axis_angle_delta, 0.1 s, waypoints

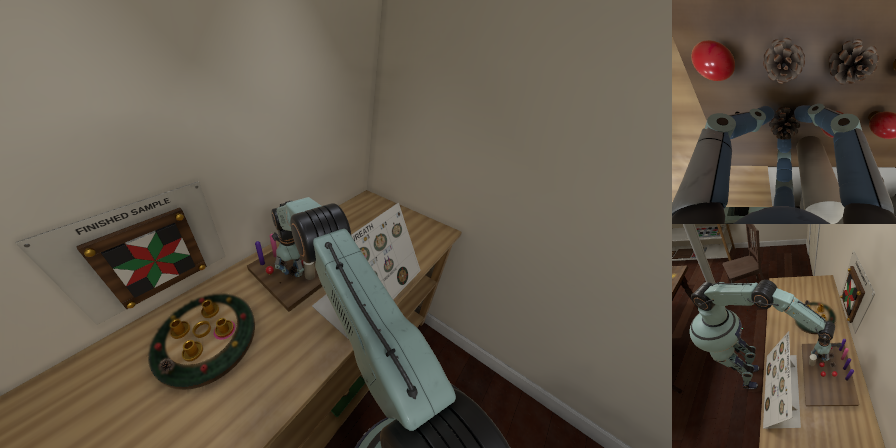R 629 -217 49, 1 0 -100, -49 -87 0, 30, tips 0 -22 146, 19 11 146, -21 13 146. Base. Camera 30 148 782, 56 -57 -60, -71 -70 0

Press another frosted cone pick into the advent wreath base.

position: -0.1 0.1 2.1; rotation: 0.64 0.71 0.28 0.3; gripper: 1.5; thumb: 0.0 1.1 -0.5; index: -1.2 -0.8 -0.6; middle: 1.4 -1.0 -0.6
base: 0.0 0.1 0.0
